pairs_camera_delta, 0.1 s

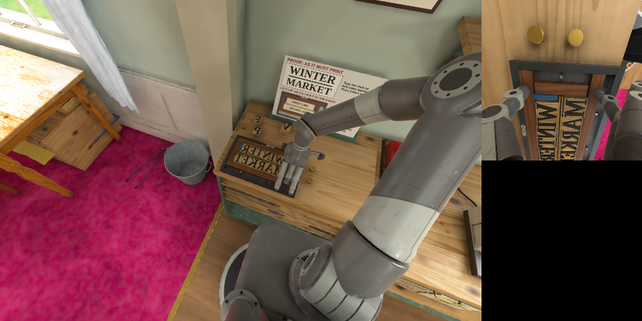R 225 31 931, -1 51 86, -36 80 -48, 122, tips 0 -74 176, 30 123 159, 0 71 178, -30 124 157. Base. Camera 878, 0 -50 -87

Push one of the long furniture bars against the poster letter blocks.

position x=+0 y=-1 z=-4 rotation rx=+1.0 ry=+0.0 rz=+0.0 grip=+1 thumb thumb_x=+0 thumb_y=-1 thumb_z=+0 index index_x=+0 index_y=+2 index_z=-2 middle middle_x=+0 middle_y=+0 middle_z=+0 ring ring_x=+0 ring_y=+0 ring_z=+0
